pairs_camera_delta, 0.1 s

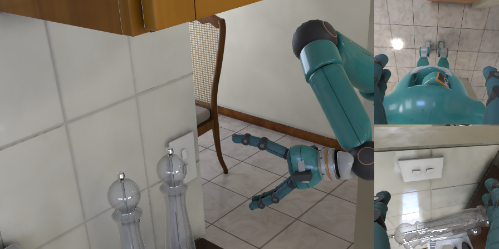R 125 95 1001, -89 12 44, 28 90 32, 126, tips 0 -75 145, 12 74 147, -12 74 147. L 497 -25 916, 8 91 41, -70 -24 67, 126, tips 0 75 145, 12 -74 147, -12 -74 147. Camera 1624, -8 -91 -41

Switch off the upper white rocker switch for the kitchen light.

done
